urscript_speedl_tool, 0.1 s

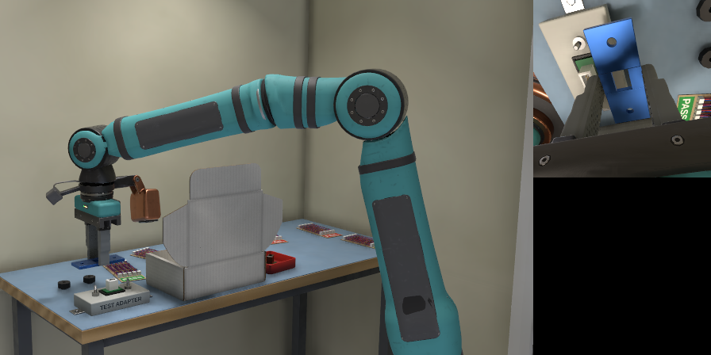R -334 407 1412, 0 100 0, -64 0 76, 37. Camera 498, 0 17 99, 100 -2 0

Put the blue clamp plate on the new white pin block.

speedl(in_tool([-0.020, -0.113, 0.024, 0.00, 0.00, 0.00]), a=5)
rq_move(182)
